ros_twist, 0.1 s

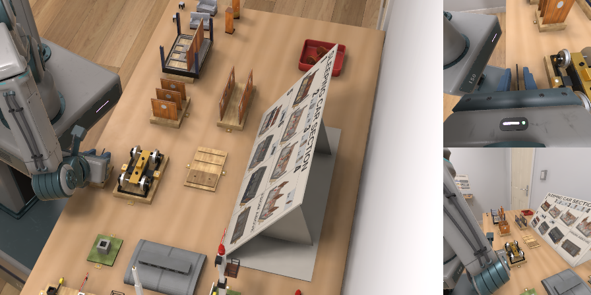R 333 -49 19, -25 76 -60, 95 31 0, 26. Camera 1103 -671 1190, -36 52 -77, 83 55 -1

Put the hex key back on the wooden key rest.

twist: {linear: {x: 0.007, y: -0.010, z: 0.037}, angular: {x: 0.00, y: 0.00, z: 0.00}}
gripper: {position: 0.066}
